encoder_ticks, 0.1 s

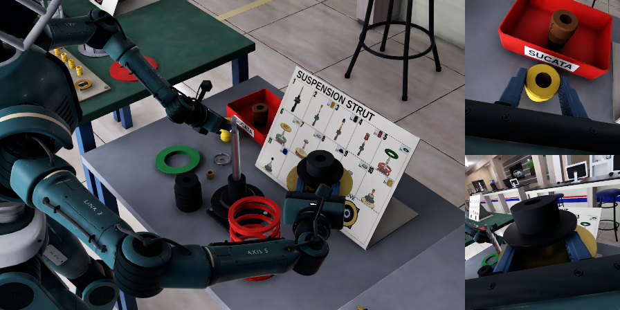R joints 71 62 -87 68 8 57 -110, 590 -300 1084, 47 88 0, 88 -47 0, 54. L joints 63 43 -107 86 9 -60 -68, 566 319 794, 69 34 -64, 43 -90 -1, 46. Torso joints 447. Base. Camera 148 -1304 2022, 20 75 -63, 96 -29 -4
2853,2755,1059,2823,2137,2702,799,54,2762,2539,835,3021,2152,1364,1278,46,447,0,0,2048

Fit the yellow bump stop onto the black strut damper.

2853,2758,1060,2827,2140,2701,797,42,2793,2571,839,3082,2170,1349,1244,37,447,0,0,2048
